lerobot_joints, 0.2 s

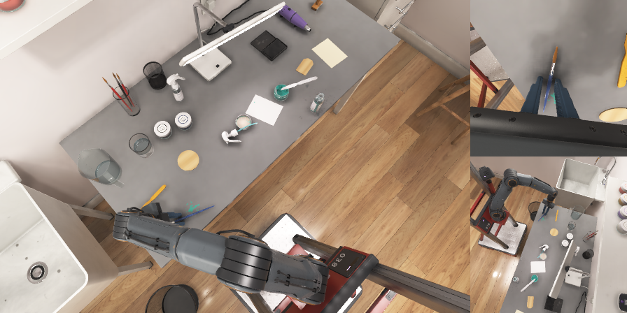R joints -30 26 101 -16 73 149, 566 186 776, -15 -39 -91, 93 -37 0, 26. Torso joints 405. Camera 322 107 1906, 24 -22 -95, -69 -72 -1
{"j1.pos": -30.2, "j2.pos": 25.9, "j3.pos": 101.2, "j4.pos": -15.7, "j5.pos": 73.2, "j6.pos": 149.0, "grip.pos": 20, "t1.pos": 405.4}

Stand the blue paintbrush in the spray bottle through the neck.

{"j1.pos": -30.2, "j2.pos": 26.1, "j3.pos": 101.3, "j4.pos": -15.8, "j5.pos": 73.5, "j6.pos": 149.0, "grip.pos": 16, "t1.pos": 405.4}
